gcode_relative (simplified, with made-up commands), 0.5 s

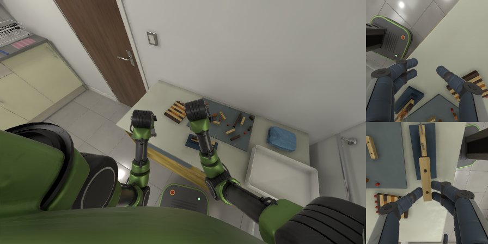R 460 18 214, -2 0 -100, -99 14 2, 11, tips 0 -14 145, 12 14 147, -12 14 147. L 414 268 156, 0 0 -100, 92 39 0, 35, tips 0 27 146, 12 -25 147, -12 -26 147. Base. Camera 101 16 801, 53 11 -84, 21 -98 0

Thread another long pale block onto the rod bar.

T1 G91 G1 X0.5 Y-0.6 Z-7.2 A0.0 B0.0 C0.0 S0.0
T2 G91 G1 X0.0 Y0.0 Z0.0 A0.0 B0.0 C0.0 S35.4
